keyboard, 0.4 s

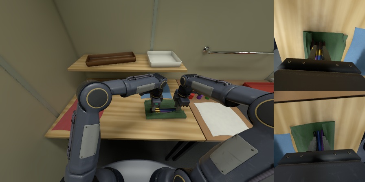R 273 502 387, 0 100 0, 0 0 -100, 20. L 110 502 385, 0 100 0, 0 0 100, 20. Base. Head 0 42. Camera 549, 0 67 74, 100 0 0

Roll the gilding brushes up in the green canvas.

R> a1 r16 L> d1 r16
